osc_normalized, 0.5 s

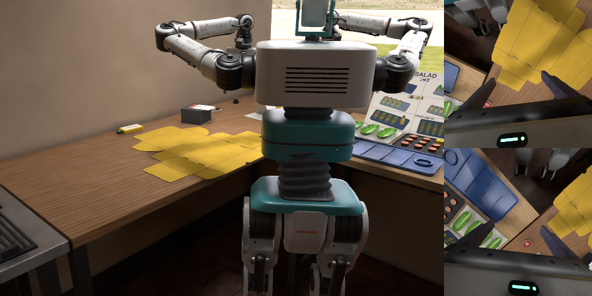R 425 -116 245, 0 0 -100, 0 100 0, 128. L 388 210 229, 0 0 -100, 0 100 0, 128. Base. Camera -1107 177 550, 93 7 -36, 8 -100 0

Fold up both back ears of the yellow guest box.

[0.000, 0.000, 0.000, 0.000, 0.000, 0.000, -1.00, 0.000, 0.000, 0.000, 0.000, 0.000, 0.000, -1.00, -0.097, -0.014, 0.493]
